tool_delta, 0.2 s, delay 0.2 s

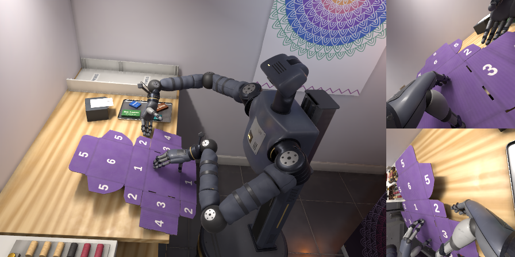R -118 897 1112, 44 21 -87, -64 76 -14, 96, tips 15 -12 123, 21 106 124, 4 106 125, -13 107 122, -28 104 102. L -27 958 909, -35 94 0, 94 35 1, 96, tips 15 13 123, 21 -106 124, 4 -106 125, -13 -107 122, -28 -104 102. Base. Camera 1834, 6 62 78, 100 -9 0

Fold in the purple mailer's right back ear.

R511506488518524507500t500500500i500500500m500500500 L499501500512500500500t500499500i500500500m500500500
